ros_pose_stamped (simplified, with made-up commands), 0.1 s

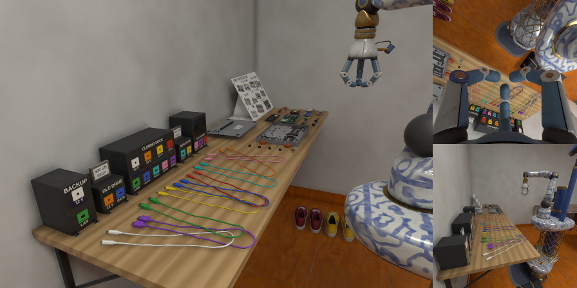R 226 -249 332, 0 0 -100, 0 100 0, 18, tips 0 -17 133, 15 8 132, -15 8 132. Base. Camera 258 811 494, 40 -85 -34, -91 -41 -4
pose: {position: {x: 0.2259, y: -0.2487, z: 0.3318}, orientation: {x: 0.000, y: -1.000, z: -0.001, w: 0.000}}
gripper: {position: 0.0177}
thumb: {thumb_x: 0.0000, thumb_y: -0.0169, thumb_z: 0.1326}
index: {index_x: 0.0146, index_y: 0.0083, index_z: 0.1320}
middle: {middle_x: -0.0146, middle_y: 0.0083, middle_z: 0.1320}
base: {forward: 0.0000, left: 0.0000, turn_left: 0.000}

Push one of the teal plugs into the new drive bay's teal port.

pose: {position: {x: 0.2253, y: -0.2471, z: 0.3321}, orientation: {x: 0.000, y: -1.000, z: 0.000, w: 0.000}}
gripper: {position: 0.0179}
thumb: {thumb_x: 0.0000, thumb_y: -0.0168, thumb_z: 0.1320}
index: {index_x: 0.0149, index_y: 0.0084, index_z: 0.1322}
middle: {middle_x: -0.0148, middle_y: 0.0084, middle_z: 0.1322}
base: {forward: 0.0036, left: -0.0102, turn_left: -0.003}
